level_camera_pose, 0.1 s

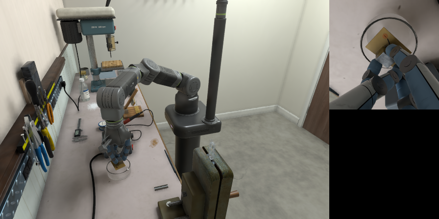R -178 552 632, 0 100 0, -50 0 87, 0, tips 0 23 136, 15 0 153, -1 31 157, -15 0 153. Camera 628, -1 48 88, 100 1 0
R456638408500600500450500587000t500500500i500500500m500500500r500500500

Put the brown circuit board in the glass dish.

R456645408500600500450500587000t500505496i496500498m500489498r504500499
